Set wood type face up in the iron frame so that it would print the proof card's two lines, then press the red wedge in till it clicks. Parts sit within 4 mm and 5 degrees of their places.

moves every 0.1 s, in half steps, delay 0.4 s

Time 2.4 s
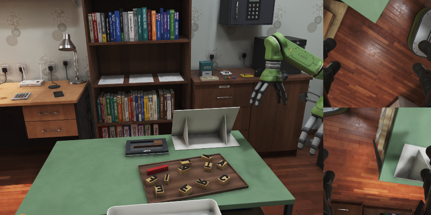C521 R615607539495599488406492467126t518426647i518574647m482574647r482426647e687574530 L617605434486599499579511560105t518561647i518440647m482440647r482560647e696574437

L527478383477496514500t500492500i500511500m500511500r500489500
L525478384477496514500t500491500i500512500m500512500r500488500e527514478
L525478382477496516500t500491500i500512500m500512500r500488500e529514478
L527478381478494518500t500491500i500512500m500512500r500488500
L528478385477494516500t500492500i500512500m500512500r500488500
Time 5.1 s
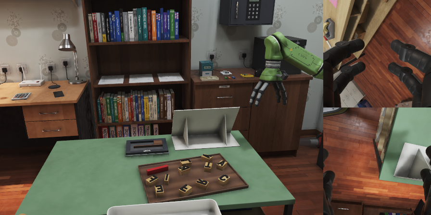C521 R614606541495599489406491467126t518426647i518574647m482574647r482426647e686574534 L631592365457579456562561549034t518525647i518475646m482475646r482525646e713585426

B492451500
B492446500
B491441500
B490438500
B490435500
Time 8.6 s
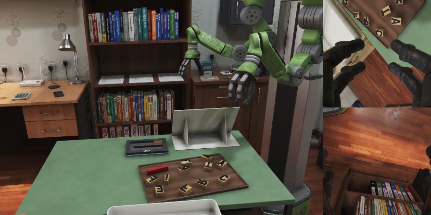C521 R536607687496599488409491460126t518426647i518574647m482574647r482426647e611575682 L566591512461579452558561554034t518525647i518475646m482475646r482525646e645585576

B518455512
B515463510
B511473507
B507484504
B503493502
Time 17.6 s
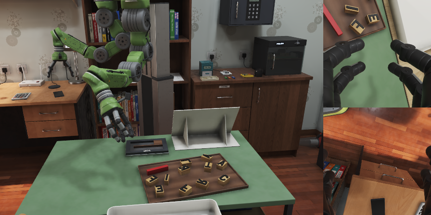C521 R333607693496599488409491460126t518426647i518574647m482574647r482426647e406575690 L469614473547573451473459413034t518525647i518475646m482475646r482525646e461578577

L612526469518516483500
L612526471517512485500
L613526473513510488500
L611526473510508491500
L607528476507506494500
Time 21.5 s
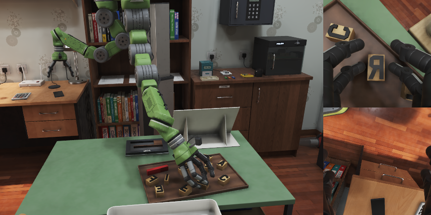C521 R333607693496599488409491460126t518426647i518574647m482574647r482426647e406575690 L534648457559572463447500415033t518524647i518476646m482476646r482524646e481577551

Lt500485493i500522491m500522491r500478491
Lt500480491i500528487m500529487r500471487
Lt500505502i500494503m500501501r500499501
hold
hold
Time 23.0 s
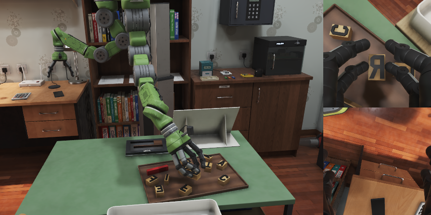C521 R333607693496599488409491460126t518426647i518574647m482574647r482426647e406575690 L518637462551572453432500427019t518518646i518483647m482481647r482520647e475580564

L394508536498538501500m500506498
L394510536500538500500r500494498
L392514537500538500500
L392518537501538502500
L399524533501536502500r500493498
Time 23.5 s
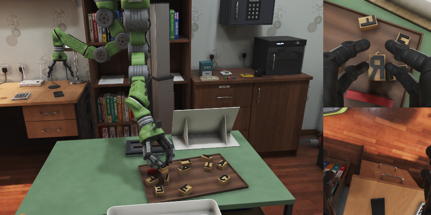C521 R333607693496599488409491460126t518426647i518574647m482574647r482426647e406575690 L490638470533572438412500453019t518518646i518483647m482481647r482519647e469584584

L410532528501534502500m500507498
L433538522501526502500
L466540511
L491534504r500492498
L499516502498502501500m500508498
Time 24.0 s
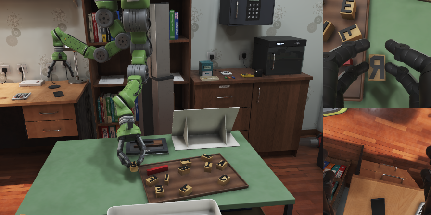C521 R333607693496599488409491460126t518426647i518574647m482574647r482426647e406575690 L465643478514572432402500480019t518518646i518483647m482481647r482519647e467586595

L501502502
Lr500492498
hold
Lt500506500i500494500m500502498r500498498
Lt500508500i500491500m500498498r500501498
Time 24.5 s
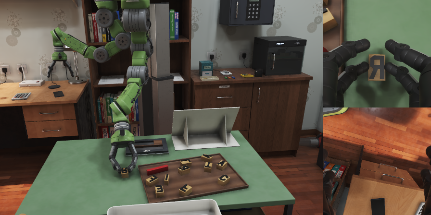C521 R333607693496599488409491460126t518426647i518574647m482574647r482426647e406575690 L460649479510572431401500486019t518518646i518483647m482481647r482519647e467587596

Lm500497498r500503498
Lt500504500m500496499r500503499
Lm500496500r500504500
Lm500496501r500504501
L502490501
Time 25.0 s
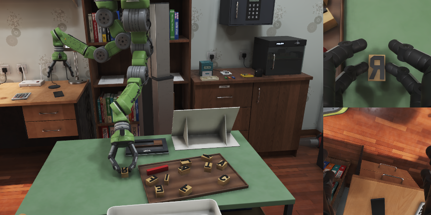C521 R333607693496599488409491460126t518426647i518574647m482574647r482426647e406575690 L460649479510572431401500486033t518525647i518476647m482479645r482520645e467587596

L502474501m500498501r500502501
L514460498500498500500
L538452494502492499500
L567454489500486500500
L594464482500482500500
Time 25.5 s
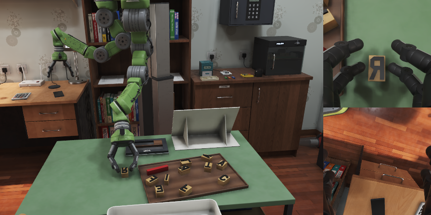C521 R333607693496599488409491460126t518426647i518574647m482574647r482426647e406575690 L461646479510571431401500486037t518526647i518474647m482475646r482525646e467587597

L610476479500478500500
L616480476500476500500
L618488477500476500500
L618490477500476500500
L617492480502476499500
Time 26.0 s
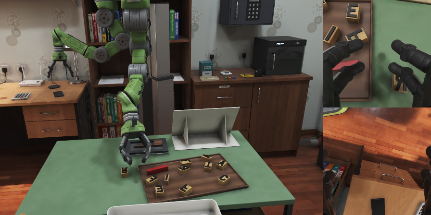C521 R333607693496599488409491460126t518426647i518574647m482574647r482426647e406575690 L479637475518572433403500474037t518526647i518474647m482474646r482525646e469584594

L617494480502476499500
L617496480499476498500
L619498479499476498500
L619500479499476498500
L618502477500476500500
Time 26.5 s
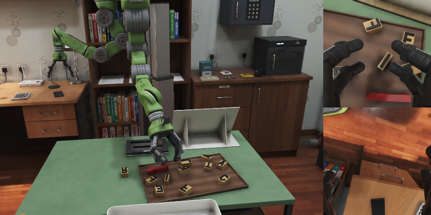C521 R333607693496599488409491460126t518426647i518574647m482574647r482426647e406575690 L510635470531572438411499455037t518526647i518474647m482474646r482525646e473583583

L614506478500476500500
L608512480500478500500
L587520486499482498500
L554528492499488498500
L524526498
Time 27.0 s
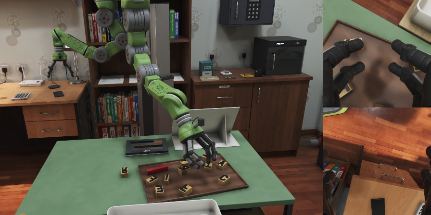C521 R333607693496599488409491460126t518426647i518574647m482574647r482426647e406575690 L541635464543572446422499437037t518526647i518474647m482474646r482525646e484580568

hold
hold
hold
hold
L498508501t500506500i500494500m500494500r500506500
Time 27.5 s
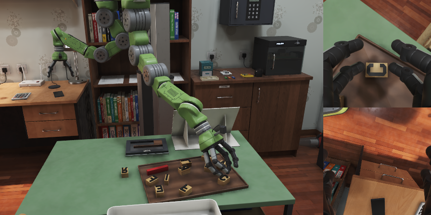C521 R333607693496599488409491460126t518426647i518574647m482574647r482426647e406575690 L554641462548572450428500430037t518526647i518474647m482474646r482525646e491578560

L498518501t500507500i500493500m500493500r500508500
L499522502
L501520502
L501520502r500501500
L499520502
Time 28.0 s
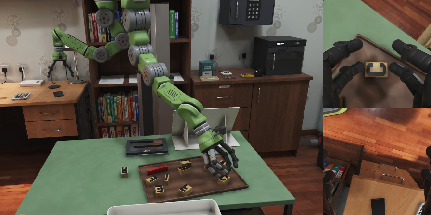C521 R333607693496599488409491460126t518426647i518574647m482574647r482426647e406575690 L554643462548572450428500430045t518531647i518470647m482470646r482529646e491578560

L499510502
hold
hold
hold
hold
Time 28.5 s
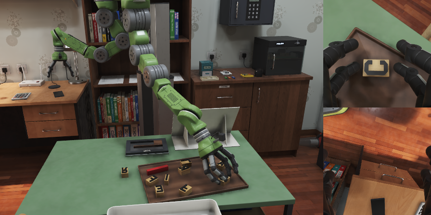C521 R333607693496599488409491460126t518426647i518574647m482574647r482426647e406575690 L554648462548572450428500430050t518533647i518467647m482467646r482533646e491579559

Lt500495500i500505500m500505500r500495500
hold
Lt500495500i500505500
Lt500495500i500505500m500505500r500495500
Lt500496499i500505499m500505499r500495499
Lt500487496i500519494m500518495r500481495
Lt500479492i500530488m500530488r500470488
L501498502i500527489m500530488r500470488
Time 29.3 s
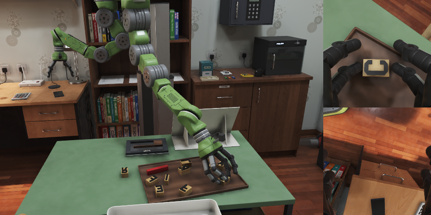C521 R333607693496599488409491460126t518426647i518574647m482574647r482426647e406575690 L554648462548572450428500430041t518528647i518472647m482472646r482529646e491579559

Lt500510504i500487505m500501501r500500501
Lt500516506r500500501
L501488502
L501470502i500491502r500498500
L487454512500496500500m500503500r500497500
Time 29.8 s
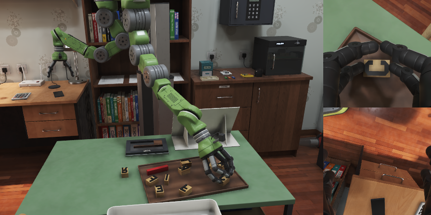C521 R333607693496599488409491460126t518426647i518574647m482574647r482426647e406575690 L554648462548572450428500430000t518509641i518497638m482475646r482525646e491579559

L459448531500488500500
L431456551500480500500m500504499r500496499
L413466564500474500500
L405478570500472500500r500496499
L403484571500470500500m500504499r500496499
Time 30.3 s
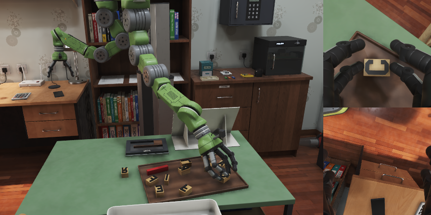C521 R333606693496599488409491460126t518426647i518574647m482574647r482426647e406575690 L552642463549572451430500429033t518525646i518476647m482473647r482527647e487579564

L403490571502468499500m500505499r500495499
L403492571502468499500
L403494573502470499500
L403496573500470500500m500506498r500494498
L401498573500468500500
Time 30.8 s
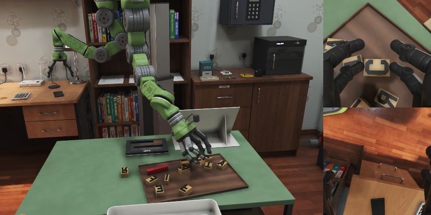C521 R333607693496599488409491460126t518426647i518574647m482574647r482426647e406575690 L529635480559572463448499415034t518525646i518475647m482474647r482526647e474584579

L403498571502468499500
L403500571502468501500
L403504571502468501500r500493499
L403506573502468501500m500507499
L403508573502470499500
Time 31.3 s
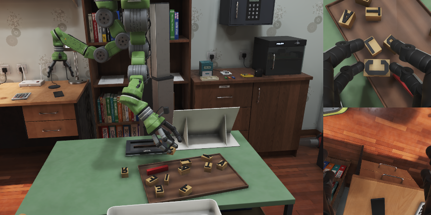C521 R333607693496599488409491460126t518426647i518574647m482574647r482426647e406575690 L501633501567572482474499403034t518525646i518475647m482474647r482526647e467584589

L408514567502472499500m500507498r500493498
L420524558502474501500
L445530541501480502500m500508498r500492498
L475536521
L493530506502496501500
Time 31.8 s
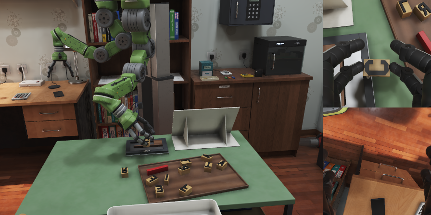C521 R333607693496599488409491460126t518426647i518574647m482574647r482426647e406575690 L478635518570572498498499400034t518525646i518475647m482474647r482526647e462581590

L501514502
Lm500509498
Lr500491498
hold
L502500501
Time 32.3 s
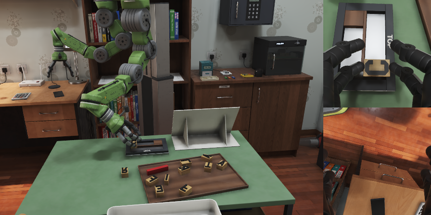C521 R333607693496599488409491460126t518426647i518574647m482574647r482426647e406575690 L468642525569572506509500400034t518525646i518475647m482474647r482526647e460583588

L503502503
L503506505500502500500m500510498
L503508503r500490498
L502510501
L500510500
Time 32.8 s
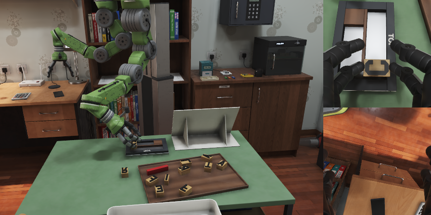C521 R333607693496599488409491460126t518426647i518574647m482574647r482426647e406575690 L468643525569572506509500400034t518525646i518475647m482474647r482526647e460583588

L501512502
L501512502
L502510501m500511498r500489497
hold
Lm500511497
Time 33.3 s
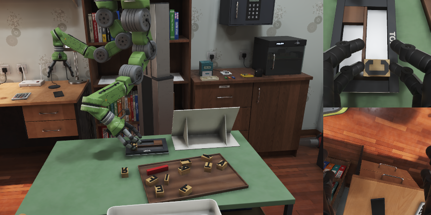C521 R333607693496599488409491460126t518426647i518574647m482574647r482426647e406575690 L468645525569572506508500400034t518525646i518475647m482474647r482526647e460584588

hold
Lr500489497
hold
Lt500501500i500499500
Lt500506500i500494500m500505498r500495498
Lt500508500i500492500m500502498r500499498
Lm500500498r500500498
Lm500499498r500501498
Lm500498499r500502499
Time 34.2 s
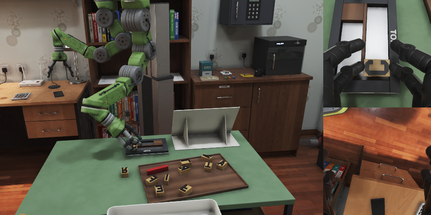C521 R333607693496599488409491460126t518426647i518574647m482574647r482426647e406575690 L468646525569572506508500400037t518526647i518474647m482474647r482526647e460585588

Lm500498500r500502500
L502490499m500497501r500504501
L502474499m500496502r500504502
L505460488499506502500m500496501
L513450470499514504500r500502501
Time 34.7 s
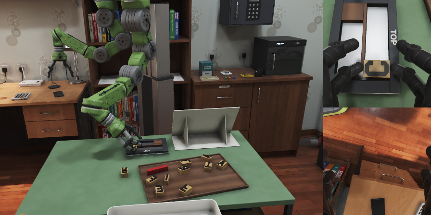C521 R333607693496599488409491460126t518426647i518574647m482574647r482426647e406575690 L468647525569572506508500400050t518533646i518467647m482472645r482528645e460585588

L524452442500524508500
L534464415501536512500
L537478397502544516500
L540486392502546516500
L540492392502546516500
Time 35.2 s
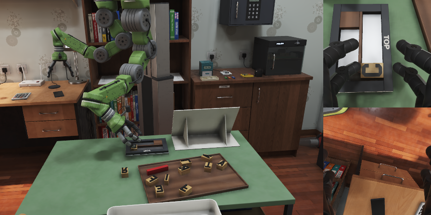C521 R333607693496599488409491460126t518426647i518574647m482574647r482426647e406575690 L471637519567574499498500400050t518533646i518467647m482467646r482532647e461582588

L540496390502546516500
L540500390505548517500
L542504390506548515500
L541512394506546515500
L538518399507544513500
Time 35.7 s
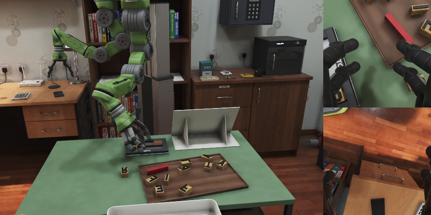C521 R333607693496599488409491460126t518426647i518574647m482574647r482426647e406575690 L479634493553582480464501407050t518533646i518467647m482467646r482532647e464582579

L530526424505534511500
L517532456502520508500
L507528486
L501512498498504501500
hold
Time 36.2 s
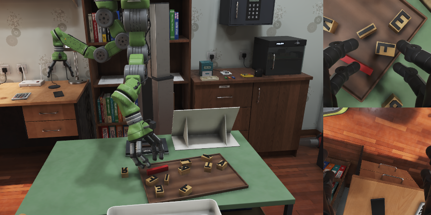C521 R333607693496599488409491460126t518426647i518574647m482574647r482426647e406575690 L489637466533590470431501428050t518533646i518467647m482467646r482532647e469577560

hold
L501500502
L499514502
L499528504
L499534504
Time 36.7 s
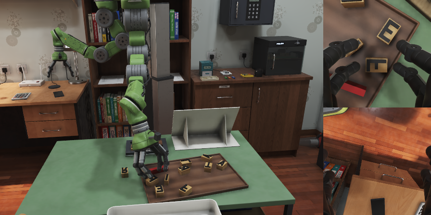C521 R333607693496599488409491460126t518426647i518574647m482574647r482426647e406575690 L490642462529591469426500432050t518533646i518467647m482467646r482532647e470578558

L499526502
L499516502
L501504502
hold
hold
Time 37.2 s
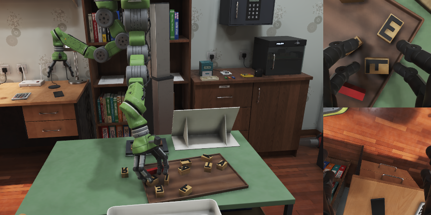C521 R333607693496599488409491460126t518426647i518574647m482574647r482426647e406575690 L490648462529591469426500432050t518533646i518467647m482467646r482532647e470579558

hold
Lt500497500i500503500m500502500r500497500
Lt500495500i500505500m500505500r500495500
Li500505500r500495500
Lt500495500i500505500m500504500r500495500
Lt500496500i500504500m500504500r500496500
Lt500496499i500507499m500506499r500494499
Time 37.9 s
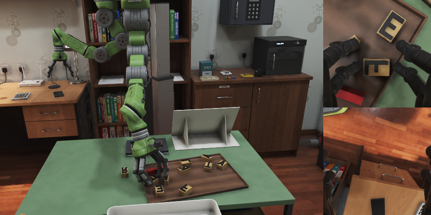C521 R333607693496599488409491460126t518426647i518574647m482574647r482426647e406575690 L490649462529591469426500432046t518531647i518469647m482469646r482530647e470579558

Lt500489496i500518494m500518495r500482494
Lt500482493i500526489m500527490r500472489
Lt500487495i500519492m500524491r500476491
Lt500509504i500487505m500501501r500500501
L501494502
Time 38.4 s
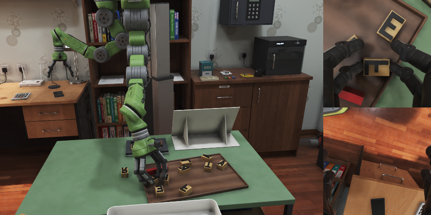C521 R333607693496599488409491460126t518426647i518574647m482574647r482426647e406575690 L490649462529591469426500432020t518520644i518484644m482474646r482525646e470579558

L501478502m500502501r500500501
L499462504500494500500t500504501
L496454518500476500500m500504500
L492458531500454500500m500504499r500497499
L486468541500436500500m500504499
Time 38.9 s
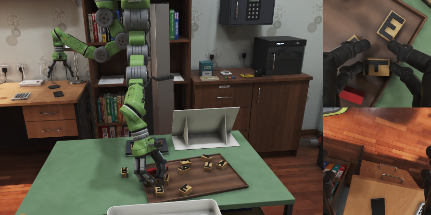C521 R333607693496599488409491460126t518426647i518574647m482574647r482426647e406575690 L490648462529591469426500432030t518524647i518478646m482473647r482526647e470579558

L483476546500424500500m500504499r500496499
L484484550502420499500m500504499
L486486549502420499500m500505499
L486490549502420501500r500495499
L486490549501420502500
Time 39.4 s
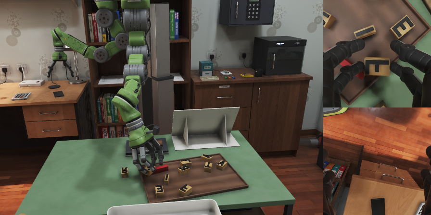C521 R333607693496599488409491460126t518426647i518574647m482574647r482426647e406575690 L487638471540591485468499405033t518525647i518476647m482474647r482527647e467577558

L486490549502420499500m500505498r500494498
L486492551502420499500
L486492551502420499500r500494498
L486494551502418501500m500506498r500494499
L488496551502418501500r500493499
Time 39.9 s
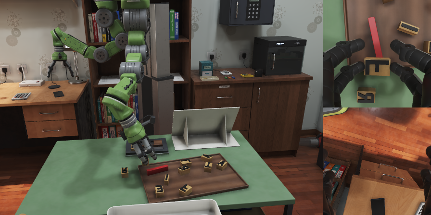C521 R333607693496599488409491460126t518426647i518574647m482574647r482426647e406575690 L483636484539591515537499407033t518525647i518476647m482474647r482527647e465573552

L491496552502420501500
L489496553502420501500m500506499
L489496553500420500500m500507499
L489498553502420499500r500492498
L489498554502420501500
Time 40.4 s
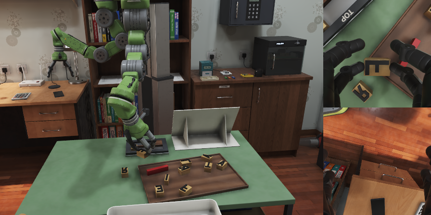C521 R333607693496599488409491460126t518426647i518574647m482574647r482426647e406575690 L479635496522591535586500448033t518525647i518476647m482474646r482526647e467571551

L489498554502420501500m500508498
L489500554501420502500r500492498
L489500554501420502500
L490502556502420501500
L489502554502420501500m500509498r500491498
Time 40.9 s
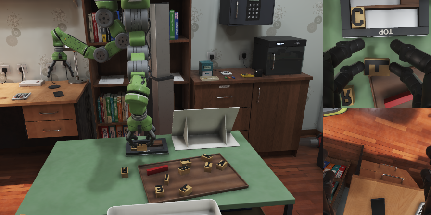C521 R333607693496599488409491460126t518426647i518574647m482574647r482426647e406575690 L475634511490591540597500524033t518525647i518476647m482474647r482526647e473573561

L487504555502422501500
L487504555502422501500
L488506557502422501500
L487510555501422502500
L487514553501426502500m500510498r500490498
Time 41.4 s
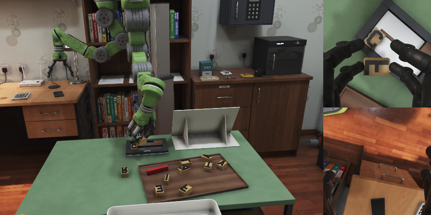C521 R333607693496599488409491460126t518426647i518574647m482574647r482426647e406575690 L471635523467591526563501578033t518525647i518476647m482474647r482526647e474582581

L490520542501440502500
L493526529502456499500
L495532514502476499500r500490497
L497532505
L500520500m500511497
